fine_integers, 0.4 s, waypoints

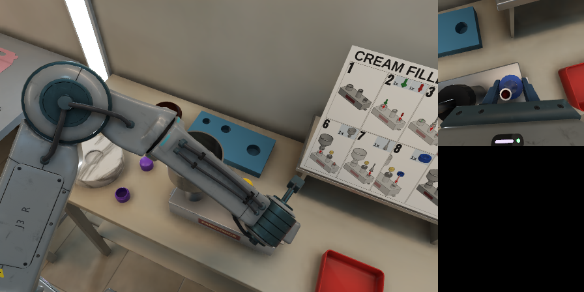R 548 -245 89, 46 -2 -89, -4 -100 0, 46. Camera 219 -242 765, 53 26 -81, 51 -86 6
54782,-24480,8869,30454,-642,7365,4573

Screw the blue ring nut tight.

55096,-24489,8861,30294,-1505,7337,3574
